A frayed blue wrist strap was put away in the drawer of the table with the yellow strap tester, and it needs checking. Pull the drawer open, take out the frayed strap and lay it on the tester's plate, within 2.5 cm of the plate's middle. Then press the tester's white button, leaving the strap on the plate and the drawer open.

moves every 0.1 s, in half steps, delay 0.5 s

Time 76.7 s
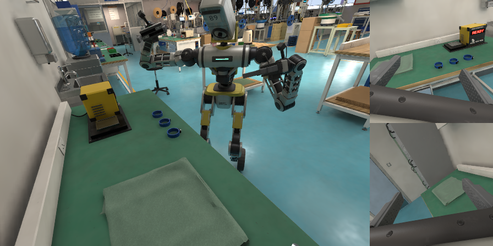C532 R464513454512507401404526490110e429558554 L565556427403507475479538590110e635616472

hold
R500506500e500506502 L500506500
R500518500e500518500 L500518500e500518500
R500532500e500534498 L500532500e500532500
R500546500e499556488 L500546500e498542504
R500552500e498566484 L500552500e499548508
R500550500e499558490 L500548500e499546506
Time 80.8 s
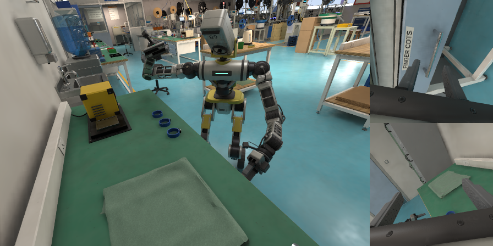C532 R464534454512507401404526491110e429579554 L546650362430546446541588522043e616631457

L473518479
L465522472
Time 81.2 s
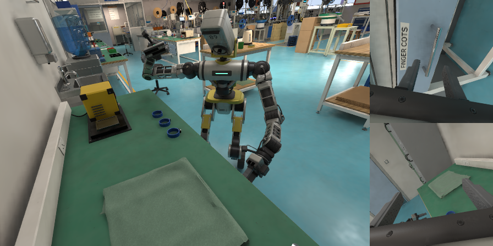C532 R464534454512507401404526491110e429579554 L546651361431546444542588522043e616631456

L473520477
L485512488
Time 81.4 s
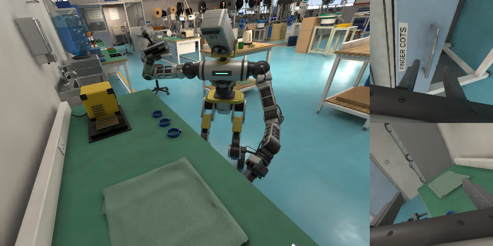C532 R464534454512507401404526491110e429579554 L543653359431546445542588522043e612630455

L496504496
hold
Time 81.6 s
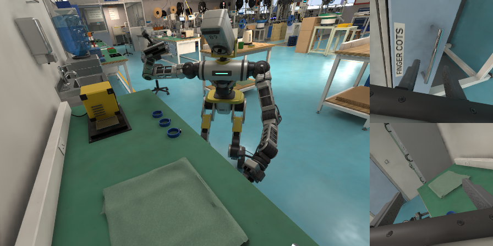C532 R464534454512507401404526491110e429579554 L539655356431546445542588522043e607627452

L500500500500500500460
L500500500500500500460
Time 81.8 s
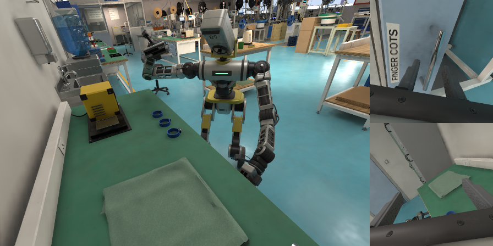C532 R464534454512507401404526491110e429579554 L536658353431546445542588522043e602624450

L500500500500500500466
hold
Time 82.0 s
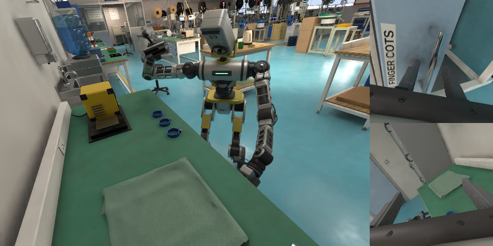C532 R464534454512507401404526491110e429579554 L535658353431546445542588522043e601624449

hold
hold
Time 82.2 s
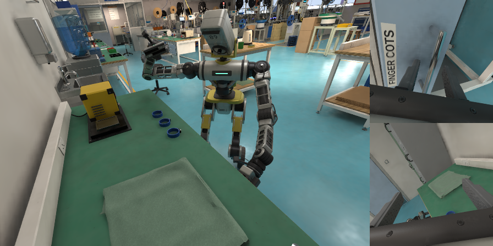C532 R464534454512507401404526491110e429579554 L535658353431546445542588522034e601624449

L515500508
L534500516
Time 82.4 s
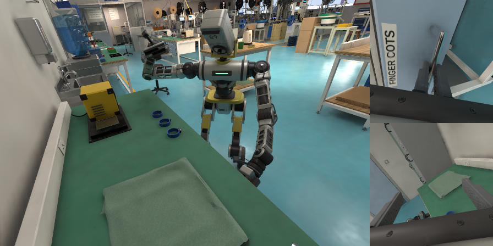C532 R464534454512507401404526490110e429579554 L535658353431546445542588522011e601623449

L555500528e552538532
L571500536
R500500502 L583500543
L590500546
